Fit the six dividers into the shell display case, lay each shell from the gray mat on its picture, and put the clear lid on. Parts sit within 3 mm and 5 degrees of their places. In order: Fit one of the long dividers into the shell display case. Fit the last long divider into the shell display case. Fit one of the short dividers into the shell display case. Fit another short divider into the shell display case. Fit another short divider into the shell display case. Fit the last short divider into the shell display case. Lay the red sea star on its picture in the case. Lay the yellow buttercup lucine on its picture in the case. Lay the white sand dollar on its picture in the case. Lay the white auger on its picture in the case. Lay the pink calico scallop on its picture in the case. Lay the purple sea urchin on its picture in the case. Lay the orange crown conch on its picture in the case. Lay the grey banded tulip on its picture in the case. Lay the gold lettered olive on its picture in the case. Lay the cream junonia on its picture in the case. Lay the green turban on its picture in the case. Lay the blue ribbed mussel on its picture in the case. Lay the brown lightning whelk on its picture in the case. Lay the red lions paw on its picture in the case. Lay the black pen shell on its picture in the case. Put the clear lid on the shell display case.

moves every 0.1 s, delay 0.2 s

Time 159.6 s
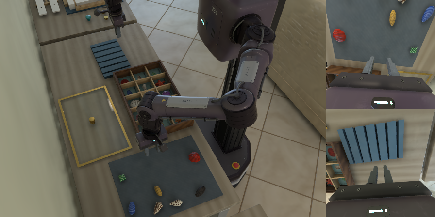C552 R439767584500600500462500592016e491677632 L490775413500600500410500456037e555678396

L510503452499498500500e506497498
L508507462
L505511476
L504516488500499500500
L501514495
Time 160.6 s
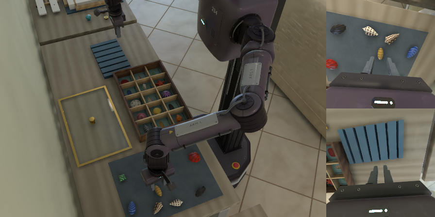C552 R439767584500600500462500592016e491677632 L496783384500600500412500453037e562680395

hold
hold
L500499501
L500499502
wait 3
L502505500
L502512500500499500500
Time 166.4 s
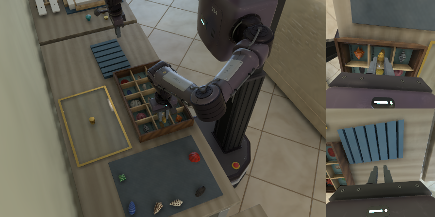C552 R439767584500600500462500592016e491677632 L499785465500600500408500462020e535686408

L501516499
L501515499
L501513500
L502509500
L501504500501500500508
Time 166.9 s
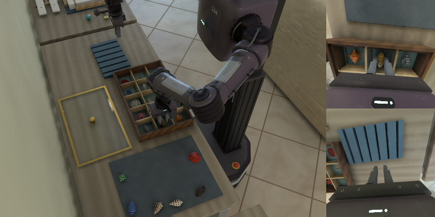C552 R439767584500600500462500592016e491677632 L499793465500600500408500461020e534690409

L501502500
hold
hold
hold
L501499499
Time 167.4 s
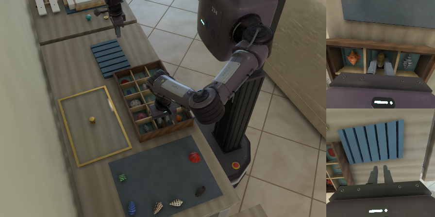C552 R439767584500600500462500592016e491677632 L499795465500600500408500462024e534692409

hold
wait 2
L501492500
L501482499
L502473498500499501500
L502466494499497501500e505479492
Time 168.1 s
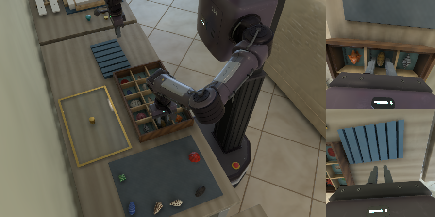C552 R439767584500600500462500592016e491677632 L499792465500600500408501462028e535691409

L504467480500492500500
L507472464500485499515
L510481450500479500500
L511490442500476500500
L511496439500475500500
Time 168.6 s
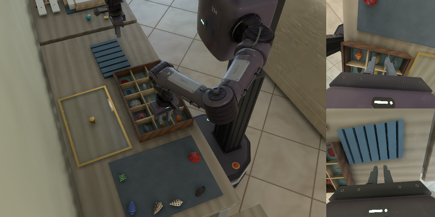C552 R439768585500600500462500592016e491677632 L501776453500600500416500446028e543682402

L510499439500474500500e542495487
L510500439500474500500
L510500439500474500500
L511500438500474500500
L511500438499474500500
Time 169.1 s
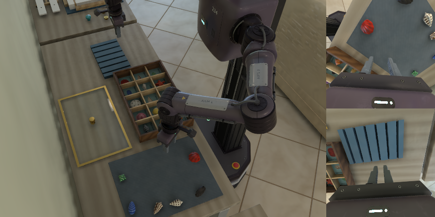C552 R439767584500600500462500592016e491677632 L507775419500600500452500413043e569679393

L511499439499475500500
L511500441500475500500
L510503446500477500500
L508506454499481500500e496499499
L506511467499486500500
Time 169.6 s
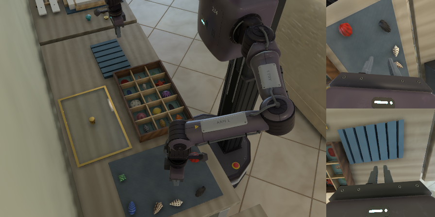C552 R439767584500600500462500592016e491677632 L513775386500600501499501400043e582680393

L503515480499491500500
L502514491
L501509498500499500500
L501503501
hold
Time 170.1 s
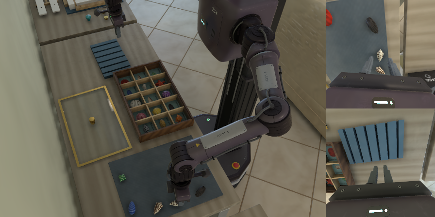C552 R439767584500600500462500592016e491677632 L515782372500600500518500402043e580681393

hold
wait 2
L501500501
L500500502
hold
hold
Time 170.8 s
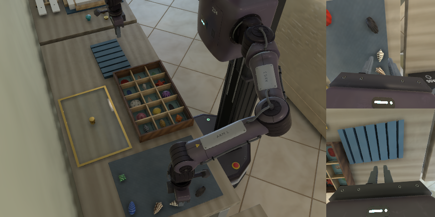C552 R439767584500600500462500592016e491677632 L515782372500600500518500402043e579681393

hold
L500505501
L500511501
L499517501
L499520501
L500520501
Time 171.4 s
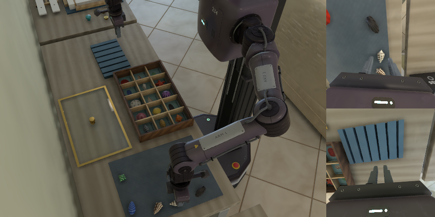C552 R439767584500600500462500592016e491677632 L515785373500600500518500402043e578682393

L501517500
L502511500
L501506501
L501502501
hold
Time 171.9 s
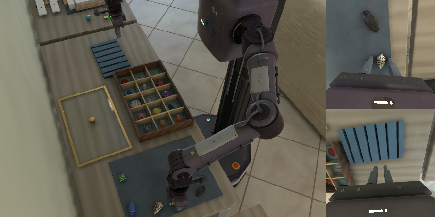C552 R439767584500600500462500592016e491677632 L514795373500600500518500402043e574686393

L501499500500500500479
hold
hold
hold
hold
hold
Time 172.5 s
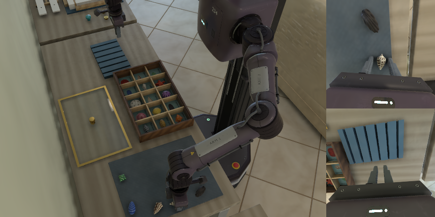C552 R439767584500600500462500592016e491677632 L514796373500600500518500402037e574686393

hold
hold
L501491501
L501481501
L500470503500501501500
L499463508500503500500
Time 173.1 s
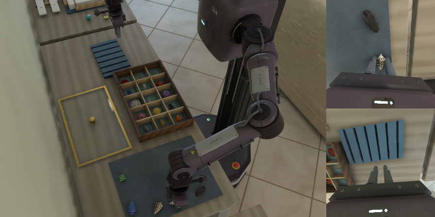C552 R439767584500600500462500592016e491677632 L514793373500600500518500402025e575686393

L496463524500507500500e507487499
L492469540500512500500e501489499
L489480553500516499500e495494501
L488490561500519499500e484497500
L487496564500520500500
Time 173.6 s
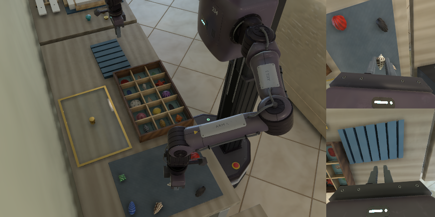C552 R439767584500600500462500592016e491677632 L511776386500600500504500400025e580680392

L487499564501520500500
L488500564501520500500
L487499564500520500500
L487500565500520500500e455500511
L487500564501520500500
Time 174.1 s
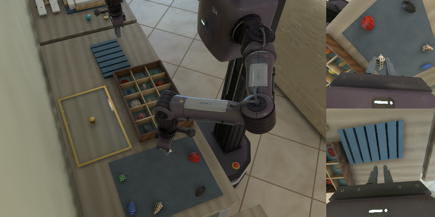C552 R439767584500600500462500592016e491677632 L503774421500600500466500406025e568680393

L487499564501519500500e449496521
L487499564500519500500e448493526
L487499563500520501500e448497533
L488500563501520500500e450499537
L488499563501520500500e453493545
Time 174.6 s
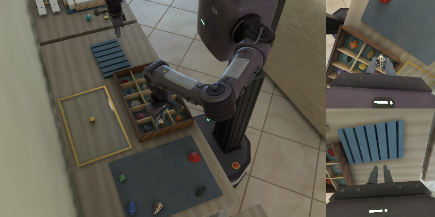C552 R439767584500600500462500592016e491677632 L494774457500600499433500426025e541678403

L488500561500519501500e457494550
L489504557500518501500e465502547
L491510550501516500500e472508543
L493517536501511500500e481510536
L496521522500507501500e489514525
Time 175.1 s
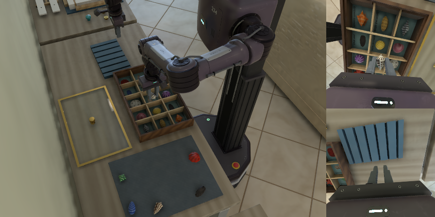C552 R439768585500600500462500592016e491677632 L486776491500600500411500455025e516677427

L499517510500504501500e495512513
L501511502e498507506
L501505500
hold
hold
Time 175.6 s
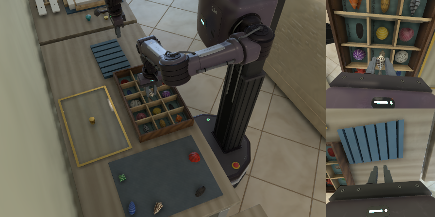C552 R439767584500600500462500592016e491677632 L484784499500600500407500463025e510682439

hold
hold
hold
L502499498
L502499498
L501499498
